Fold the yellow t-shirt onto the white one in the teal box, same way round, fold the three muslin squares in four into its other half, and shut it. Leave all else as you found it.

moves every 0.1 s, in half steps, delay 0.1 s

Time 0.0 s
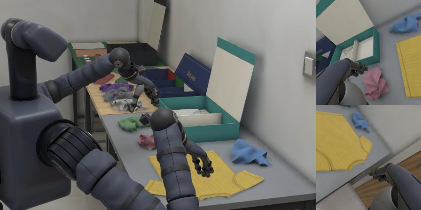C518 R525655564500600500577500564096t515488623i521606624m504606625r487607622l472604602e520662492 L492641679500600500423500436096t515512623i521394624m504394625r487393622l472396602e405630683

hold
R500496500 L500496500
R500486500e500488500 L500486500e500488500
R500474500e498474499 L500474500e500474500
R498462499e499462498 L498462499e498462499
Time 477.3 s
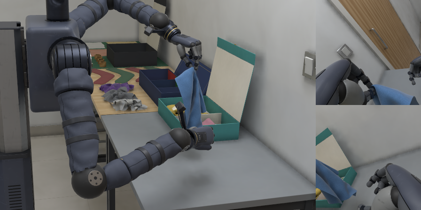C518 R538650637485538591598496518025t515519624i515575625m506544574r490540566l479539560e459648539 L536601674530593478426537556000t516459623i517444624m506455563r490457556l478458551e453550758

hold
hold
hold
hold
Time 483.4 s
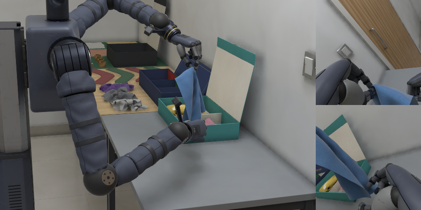C518 R532653659475537589596497528020t515522624i515572625m506543574r490540566l478539560e465653554 L536601674530593478426537556000t516459623i517444624m506455563r490457556l478458551e452550758

hold
hold
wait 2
R502500501t500502500i500498500
R503502503t501506499i501494499m500500498r500500498l501500498
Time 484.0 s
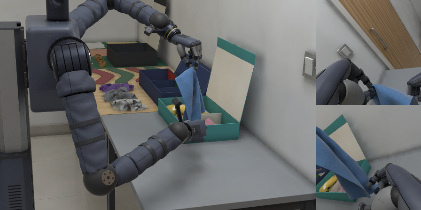C518 R532653659475537589596497528020t515522624i515572625m506543574r490540566l478539560e465653554 L536601674530593478426537556000t516459623i517444624m506455563r490457556l478458551e452550758

R503504503t500504500i500496500m500500501r499500500l501500500
R503504503i500497501m500500501r500500501
R503502503t499501501i499498501r500500501l500500501
R503502503t500502501i500496500
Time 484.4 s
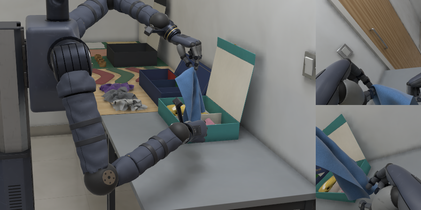C518 R533653660475537589596497528014t515527624i515568626m506543574r490540566l479539560e466653555 L536601674530593478426537556000t516459623i517444624m506455563r490457556l478458551e452550758

Rt500503501
Rt500503499i500495499
Rt501507498i501491498m500500497r500500497l500500498
Rt500502500i500499500m500501500r500500499l501500500
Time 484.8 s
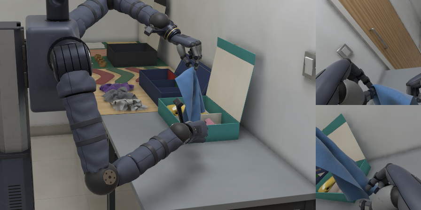C518 R533654660475537589596497528008t515530624i515562625m506543574r490540566l479539560e466653555 L536601674530593478426537556000t516459623i517444624m506455563r490457556l478458551e452550758

Rt500505499i500498499m500500499l500500499
Rt499499501i499502501m500500502r500500501l500500501
Rt500501500i500498500m500500501
Rt500506498i501493498m500500498r500501498l500500499
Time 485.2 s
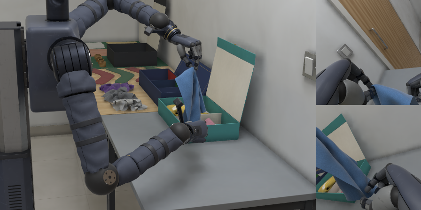C518 R533654660475537589596497528004t515533624i516560625m506543574r490540565l478539559e466653555 L536601674530593478426537556000t516459623i517444624m506455563r490457556l478458551e452550758

Rt500501500i500499500m499500500r500500501l501500500
Rt500504499i500498499m500500499r500500499l501500499
Rt500500502i500501502m500500502r500500501l500500501
Rt500501501r500500501l500500501
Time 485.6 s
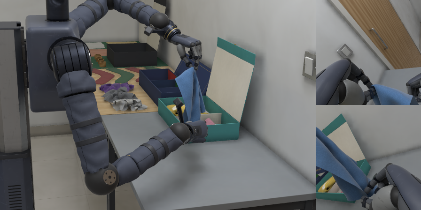C518 R533654660475537589596497528000t515537623i516556624m506544573r490540565l479539559e466653555 L536601674530593478426537556000t516459623i517444624m506455563r490457556l478458551e452550758

Rt500502501i500499501m500500501
Rt500505500i500495500
Ri500495500
Rt500505500i501494499
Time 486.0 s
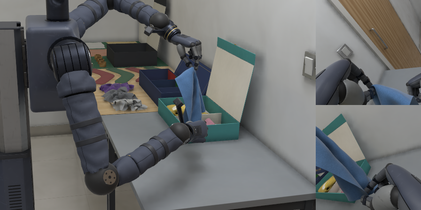C518 R533654660475537589596497528000t515539625i516555626m506544574r490540566l479539560e466653555 L536601674530593478426537556000t516459623i517444624m506455563r490457556l478458551e452550758

Rt500506499i501493498
Rt500507499i501493498
Rt500505498i501494498
Rt501511496i502488496m500500498r500500498l500500498
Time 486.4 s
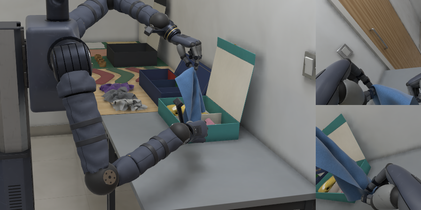C518 R533654660475537589596497528000t515540625i516554626m506544574r490540566l479539560e466653555 L536601674530593478426537556000t516459623i517444624m506455563r490457556l478458551e452550758

Rt502516494i503483494m500500497r500500497l501500497
Rt502517493i503482493m500500497r500500497
Rm500500497r500500497l501501497
Rm500500497r500500497
Rm500500497r500500497l500500498
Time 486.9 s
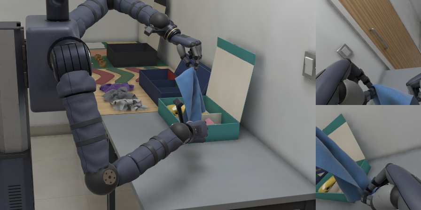C518 R533654660475537589596497528000t515539625i517552626m506544570r490540561l479540555e466653555 L536601674530593478426537556000t516459623i517444624m506455563r490457556l478458551e452550758

Rm500500497r500500497l500500498
Rm500500497l500500498
Rm500500497r500501497l500501498
Rm500500497l500501498
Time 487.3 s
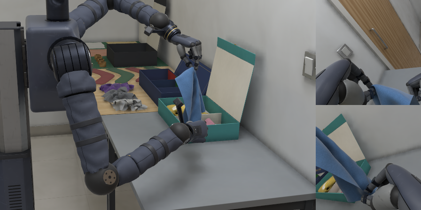C518 R533654660475537589596497528000t515539625i517552626m506544566r490540558l479540553e466653555 L536601674530593478426537556000t516459623i517444624m506455563r490457556l478458551e452550758

hold
Rm500501498r499501499l500501499
Rl500501499
Rr500501499
Rr500502499
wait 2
R506492487499500498500 L497504510497498503500
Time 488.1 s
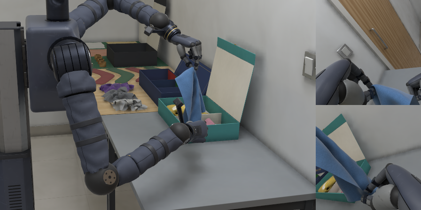C518 R533654660475537589596497528000t515539625i517552626m506545563r490543556l478542551e466653555 L536601674530593478426537556000t516459623i517444624m506455563r490457556l478458551e452550758

R511482472495500494500 L496508522494494506500
R517472457493500489500 L493514536490490512500
R520464449490500486500 L494518542489486515500
R522462448488498486500 L494522542489484515500e477510514
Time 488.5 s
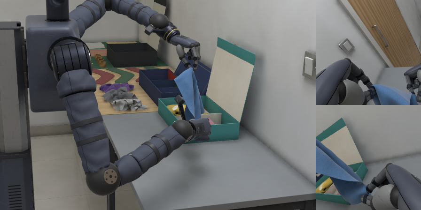C518 R537649652478544587595491528000t515539625i517552626m506545563r490543556l478542551e468650549 L534604680524593474420535548000t516459623i517444624m506455563r490457556l478458551e448553761

R522460454488498486500 L495524538489484515500e479510513
R519458464489500488500 L495526532488484517500e484512512
R516458474489500488500 L496528526487484517500e491514508
R514456481486500485500 L496532520483486514500
